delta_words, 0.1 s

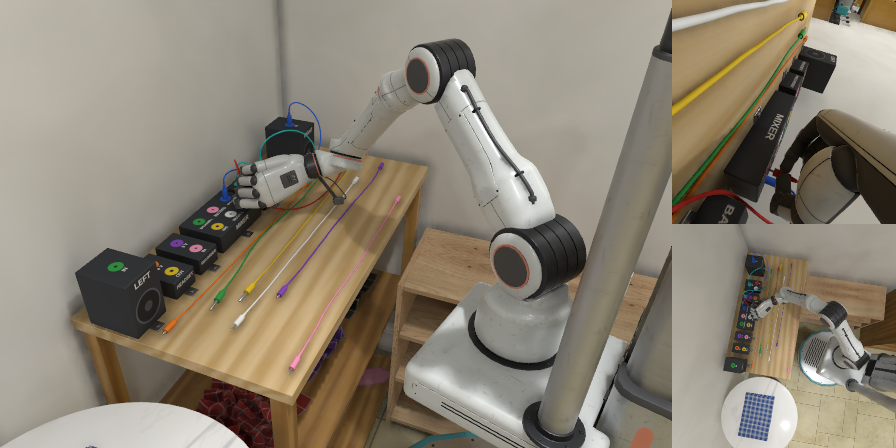R -240 704 1213, -80 36 48, -52 0 -85, 0, tips 24 53 154, 26 78 157, 9 64 89, -14 61 80, -32 59 72. Base. Camera 1620, 0 55 84, 100 -1 0

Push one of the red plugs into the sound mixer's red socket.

R right 1 down 8 near 1 tipaway 0 open 1t505527483i506474483m500500500r500500499l500500500 B500500500
